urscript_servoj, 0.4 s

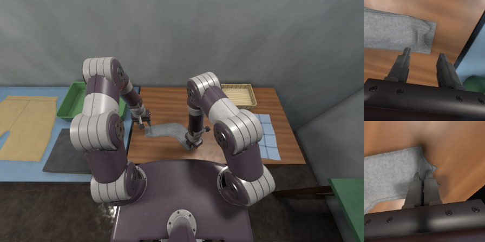R joints -26 46 34 107 0 -8 -106, 310 -65 816, 1 0 -100, -74 -67 -1, 8. L joints 6 37 31 98 0 14 -1, 417 225 887, 0 0 -100, -8 100 0, 48. Torso joints 785. Base. Head 0 60. Camera 9 1 1643, 50 0 -87, 0 -100 0
servoj([-0.4595, 0.7978, 0.5952, 1.8760, 0.0068, -0.1364, -1.8509]) # right
rq_move(234) # right
servoj([0.0986, 0.6393, 0.5360, 1.7107, 0.0004, 0.2508, -0.0146]) # left
rq_move(124) # left
set_torso([0.785])
set_base([0.000, 0.000, 0.0000])
set_head([-0.0004, 1.0514])

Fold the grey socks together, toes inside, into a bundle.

servoj([-0.4724, 0.7679, 0.5818, 1.8918, -0.0119, -0.0998, -1.8369]) # right
rq_move(232) # right
servoj([0.1008, 0.5927, 0.5258, 1.7392, 0.0008, 0.2782, -0.0171]) # left
set_head([-0.0012, 1.0488])
